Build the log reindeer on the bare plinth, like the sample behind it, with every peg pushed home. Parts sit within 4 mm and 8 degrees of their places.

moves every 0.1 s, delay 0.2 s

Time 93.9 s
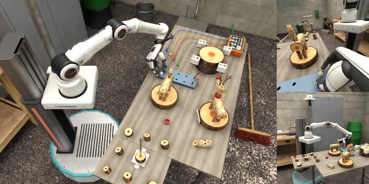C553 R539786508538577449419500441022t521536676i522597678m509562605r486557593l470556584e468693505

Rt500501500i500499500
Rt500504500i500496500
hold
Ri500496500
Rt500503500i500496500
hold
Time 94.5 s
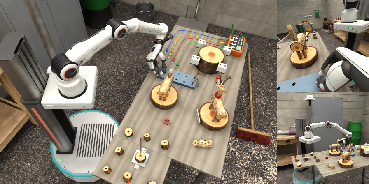C553 R539786508538577449419500441017t522539676i522594678m509562605r486557593l470556584e468693505

Rt500503500i500496500
Rt500503500i500496500
Ri500496500
Rt500503500i500495500
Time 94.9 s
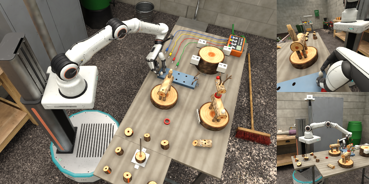C553 R539786508538577449419500441012t522543676i522590678m509562606r486557593l470556584e468693505

Rt499503500i500495500
Rt499503500i500495500
Rt499503500i500495500
Rt500501500i500498499
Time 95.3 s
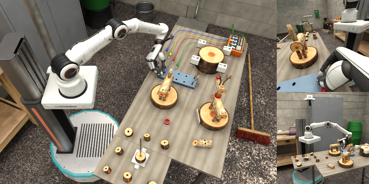C553 R539786508538577449419500441006t521546676i522584678m509562606r486557593l470556584e468693505

Rt501505499i501495498m500500497r500500498l501500498
Rt501509498i501492497m500499495r500500496l501501496
R499497499t501509497m500500495r500500496
R499488499t501510497i501491497m500500495r500500496l501501496
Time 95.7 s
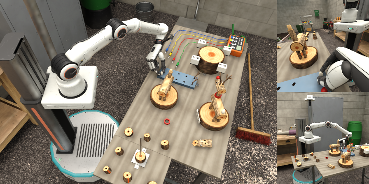C553 R539786508538577449419500441005t521546677i523582678m509562604r486557592l470556583e468693505

R498478499m500500496r500501496l501501497
R494473497500501500500m500500496r500501496l500501497
R487474493500502500500m500500496r500501496l500501497
R474474486499504500500m500500496r500501496l500501497
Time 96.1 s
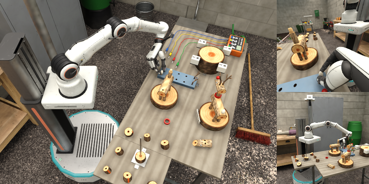C553 R538780508538577449420500441004t522547676i522582678m509562598r486558587l470557578e466687504

R463473479499507500500m500500496r500501496l500501497
R465472471500508500500m500500496r500501497l500501497
R474472464500508501500m500500496r500501497
R485471457500508501500
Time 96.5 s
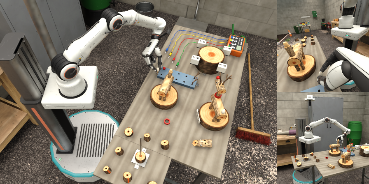C553 R527769502535577447416501446004t522547676i522582678m509563593r486559582l469559574e460668499

R493470453499508501500m500501498r499502499
R499470451499508501500
R503471450499509501500
R509473451499509501500
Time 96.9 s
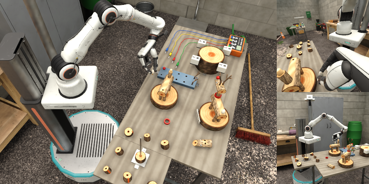C553 R521756483529578444411501455004t522547676i522582678m509563590r486560580l469559573e457654487

R516476451499508501500
R523479453499507500500
R526481456499507500500
R523488464499506500500
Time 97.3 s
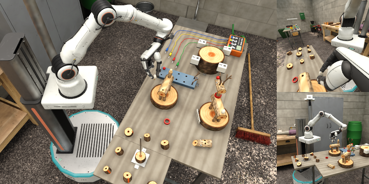C553 R525745463522578442406500465005t522547676i522582678m509564589r486561580l469559573e459650476

R518497473498504500500
R510506485498502499500
R504511493
R500508498
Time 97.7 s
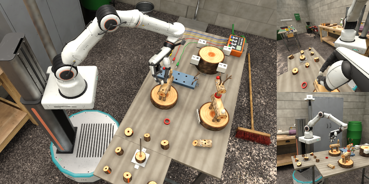C553 R534742449517578440404499472005t522547676i522582678m509564589r486561580l469559573e464654471

hold
R499499499500500500500
hold
R499500499
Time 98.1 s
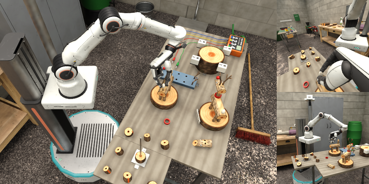C553 R534745448517577439404500473005t522547676i522582678m509564589r486561580l469559573e465655471

hold
hold
R499500499
R499503498501500499500
R499505498
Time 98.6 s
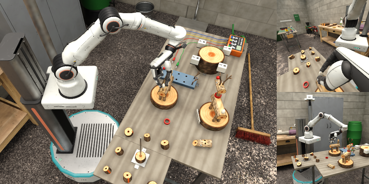C553 R534745448517577439404500473005t522547676i522582678m509564589r486561580l469559573e465655471

R499504498501500499500
R499504499
R499504499
R498505499
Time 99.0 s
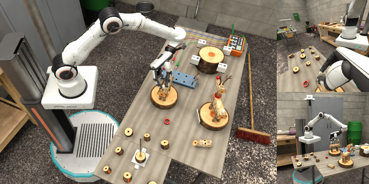C553 R535747448518578440404501473005t522547676i522582678m509564589r486561580l469559573e465655471

R498505499
R499504499
R500504499
R499504499
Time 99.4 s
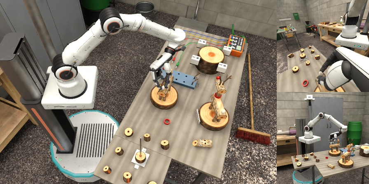C553 R534750448518578440404501473005t522547676i522582678m509564589r486561580l469559573e466656471

R499504499
R499503499
hold
hold
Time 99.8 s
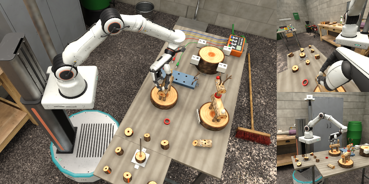C553 R534752448518578440404501473005t522547676i523582678m509564589r486561580l469559573e467657471

Rt501506499i501495499
Rt500501500i500499500
R499500500t500499500i500501500
Rt500499500i500501500
Rt500498500i500502500
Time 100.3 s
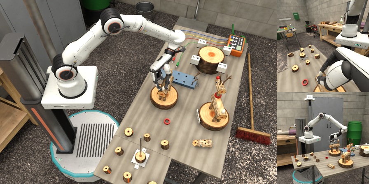C553 R534752448518578440404501473006t522546677i523583678m509564589r486561580l469559573e467657471

Rt500498500i499503500
Rt500493500i499509500m500498504r500499502l501498503
Rt500491500i499511500m500496506r501495505l501497504
Rt500494500i499509500m500499510r500498508l501496505
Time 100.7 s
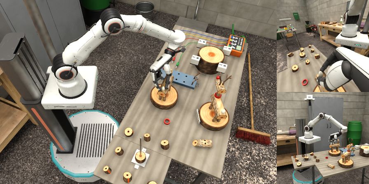C553 R534752448518578440404501473012t522542677i522588678m509563590r486560580l469559573e467657471

Rt500497500m500500506r500499506l501499507
Rm500500504r500500504l501500505
Rm499500503r500500503l500501504
Rm499500503r500500503l500500503
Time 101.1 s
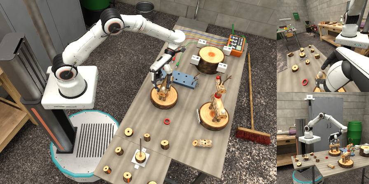C553 R534752448518578440404501473022t521536676i521597678m509561599r486557589l470556581e467657471

Rm500500503r500500503
R498496501m500500503r500500503
R496489506m500501503l501500501
R495483511
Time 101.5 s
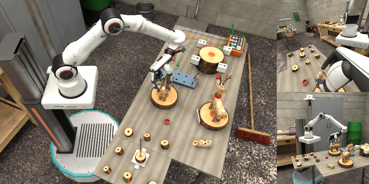C553 R534752448518578440404501473022t521536677i521598678m509560602r486557592l469556584e467657471

R495480512m500501502
R496478510
R497475506m500501501
R498474502
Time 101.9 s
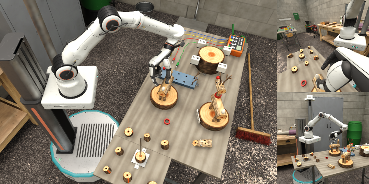C553 R533743453518578440404501472022t521536677i521598678m509561605r486557594l470556585e463654473

R499478500
R499484499
R499493499
hold
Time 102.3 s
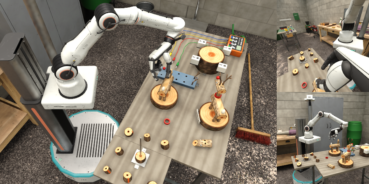C553 R532734454518578440404502473023t521536677i521598678m509562605r486557594l470556585e461651472

hold
hold
Rt500499500i500501500
Rt499491502i499511502
Rt500475503i499529502
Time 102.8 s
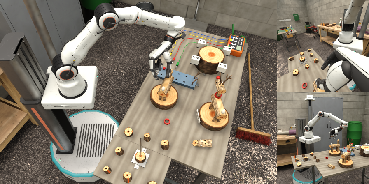C553 R533734454518578440404501473023t521536677i521598678m509562605r486557594l470556585e461651472

Rt501462501i500537500
Rt501461497i501532497
Rt500474496i501521496
hold
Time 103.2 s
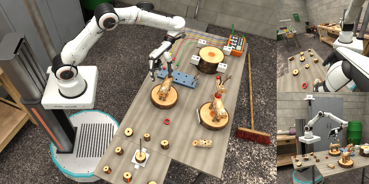C553 R532734454518578440404501473063t521510680i520627680m509562605r486557594l470556585e461651472

hold
hold
Ri500501500 B501501500
Rt500499500 B504507500
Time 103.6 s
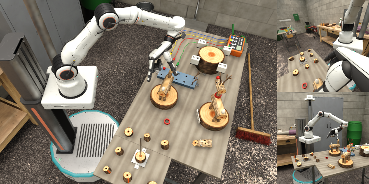C553 R532734454518578440404501473098t521485675i521648676m509562605r486557594l470556585e461651472

B509515500
B515524500
B521532501
B525540501
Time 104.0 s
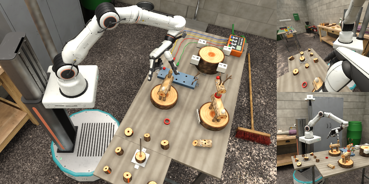C553 R535734458518578440404501473099t521484675i521646677m509562605r486557594l470556585e465651478

B529546500
B532551500
B534553501
B535556501
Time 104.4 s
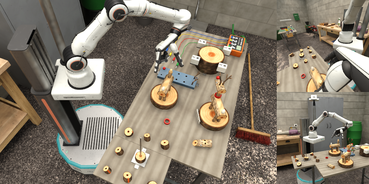C553 R546734477518578440404501472099t521484675i521646677m509562605r486557594l470556585e477651498

B535556501
B535556501
B534554501
B532551500
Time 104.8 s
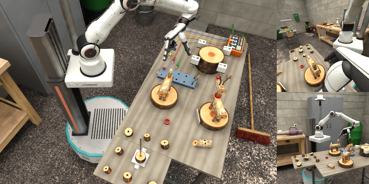C553 R562734502518578440404501472099t521484675i521646677m509562605r486557594l470556585e492651523

B528545500
B524539500
B520532501
B515524501
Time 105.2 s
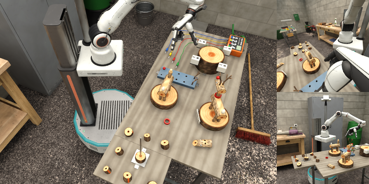C553 R575734524518578440404501472099t521484675i521646677m509562605r486557594l470556585e504651543

B510515500
B505506500
hold
hold
